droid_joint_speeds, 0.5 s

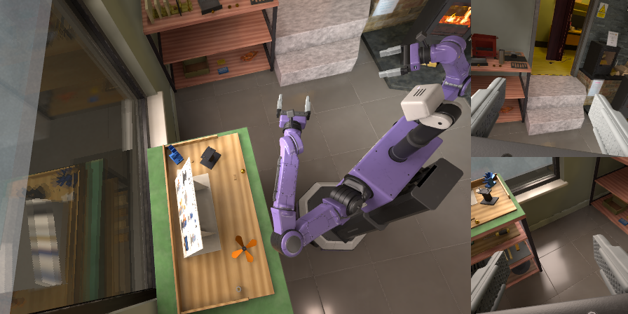R joints 148 101 99 138 91 96 -14, 318 -260 442, 73 47 -49, 57 -82 7, 94. L joints 146 79 64 132 105 22 1, 460 123 452, 62 -78 -7, -78 -62 -1, 94. Torso joints 749. Base. Camera 131 650 1314, 34 -21 -92, -68 -72 -9

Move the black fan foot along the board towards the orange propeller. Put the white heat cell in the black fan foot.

[0.01, 0.00, 0.01, 0.01, 0.00, 0.01, 0.00, 0.00, 0.01, 0.01, 0.00, 0.01, -0.01, 0.01, 0.01, 0.00, 0.000, 0.217, 0.000, 0.000]
